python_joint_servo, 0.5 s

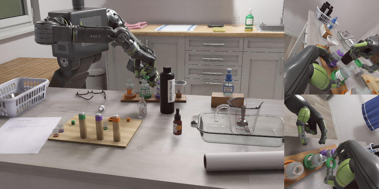R joints 98 46 -101 95 99 -47 -26, 547 -147 105, 18 -9 -98, 38 93 -1, 14, tips 17 26 107, 17 66 108, 6 45 63, -11 43 56, -22 42 51. L joints 38 24 -70 109 -23 -49 150, 504 -74 64, 40 -88 -25, -91 -42 0, 50, tips 15 -15 125, 23 -79 126, 6 -79 125, -10 -41 66, -21 -39 60. Torso joints 422. Base. Camera 1337 -1301 512, -55 77 -32, 82 57 -3
right.servo_j([1.708, 0.806, -1.759, 1.655, 1.726, -0.814, -0.451])
right.gripper.move(0.014)
right.move_thumb(0.017, 0.026, 0.107)
right.move_index(0.017, 0.066, 0.108)
right.move_middle(0.006, 0.045, 0.063)
right.move_ring(-0.011, 0.043, 0.056)
right.move_little(-0.022, 0.042, 0.051)
left.servo_j([0.664, 0.426, -1.227, 1.911, -0.402, -0.861, 2.613])
left.gripper.move(0.050)
left.move_thumb(0.015, -0.015, 0.125)
left.move_index(0.023, -0.079, 0.126)
left.move_middle(0.006, -0.079, 0.125)
left.move_ring(-0.010, -0.041, 0.066)
left.move_little(-0.021, -0.039, 0.060)
torso.move(0.422)
base.move(0.000, 0.000, 0.000)

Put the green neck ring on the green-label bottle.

right.servo_j([1.708, 0.777, -1.756, 1.650, 1.708, -0.810, -0.416])
right.gripper.move(0.000)
right.move_thumb(0.017, 0.033, 0.104)
right.move_index(0.019, 0.058, 0.105)
right.move_middle(0.006, 0.044, 0.063)
right.move_ring(-0.011, 0.044, 0.055)
left.move_little(-0.021, -0.039, 0.059)
